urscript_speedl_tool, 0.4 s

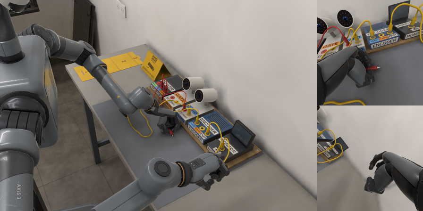R 181 718 514, 59 81 2, 67 -50 55, 13, tips 17 26 108, 26 66 109, 6 44 75, -13 40 67. L 65 928 897, 18 91 -38, -82 -8 -57, 0, tips 17 -33 107, 25 -55 108, 6 -44 68, -13 -40 59. Base. Camera 927, 1 65 76, 100 -1 0

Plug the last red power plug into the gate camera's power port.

speedl(in_tool([0.000, 0.000, 0.000, 0.00, 0.00, 0.00]), a=5) # right
rq_move(221) # right
set_thumb([0.000, 0.000, 0.000]) # right
set_index([0.000, 0.000, 0.000]) # right
set_middle([0.000, 0.000, 0.000]) # right
set_ring([0.000, 0.000, 0.000]) # right
speedl(in_tool([0.017, 0.004, -0.042, 0.00, 0.00, 0.00]), a=5) # left
rq_move(255) # left
set_thumb([0.001, 0.003, 0.002]) # left
set_index([0.000, 0.000, 0.000]) # left
set_middle([0.000, 0.000, -0.009]) # left
set_ring([0.000, -0.003, -0.004]) # left
set_base([0.000, 0.000, 0.000])
